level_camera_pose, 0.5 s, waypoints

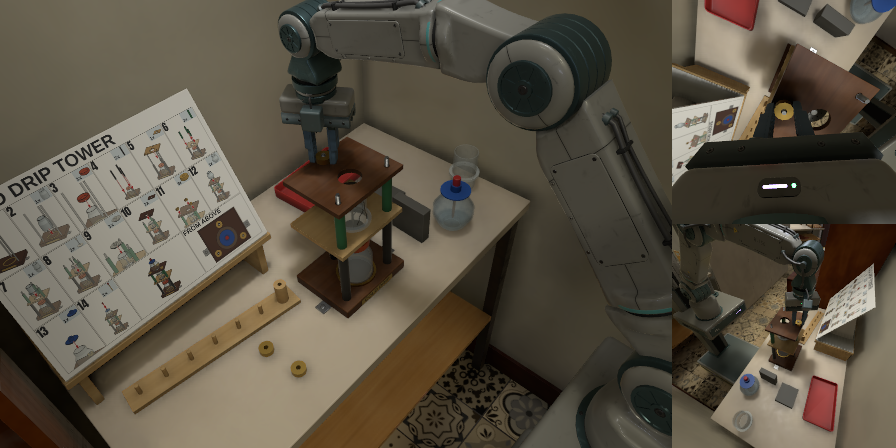R -60 561 733, 0 100 0, 97 0 -24, 25. Camera 844, -5 70 71, 100 7 0
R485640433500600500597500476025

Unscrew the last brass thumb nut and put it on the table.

R484640433500600499580501560000
